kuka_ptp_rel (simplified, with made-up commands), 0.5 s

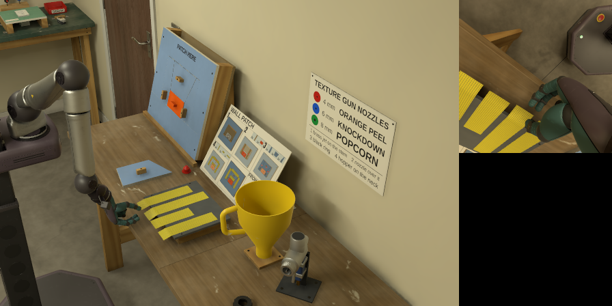R joints 66 56 -11 112 90 40 23, 306 -365 70, 94 2 -34, -34 0 -94, 21, tips 15 29 124, 24 65 125, 6 65 125, -10 40 66, -22 39 59. Torso joints 836. Base. Camera -215 -1934 1334, 42 74 -53, 87 -49 1

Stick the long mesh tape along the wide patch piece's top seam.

PTP_REL {A1 -2.33, A2 2.96, A3 2.34, A4 -3.06, A5 3.12, A6 -2.52, A7 0.50}
GRIP(21.1)
